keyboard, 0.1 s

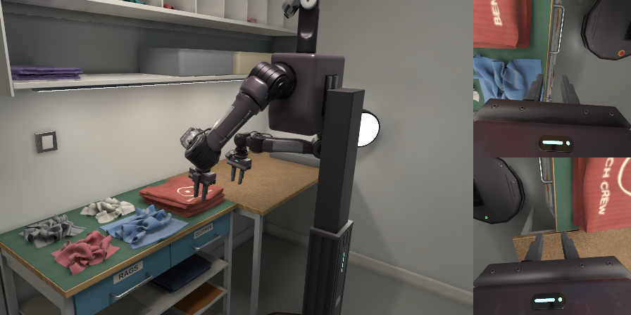R 18 571 1584, -11 99 8, -81 -14 58, 32. L -136 570 1371, -11 99 8, 80 14 -58, 31. Base. Camera 1517, 1 28 96, 100 -3 0

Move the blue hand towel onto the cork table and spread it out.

R> d1 w1 L> d1 w1 B 2 10 0.0
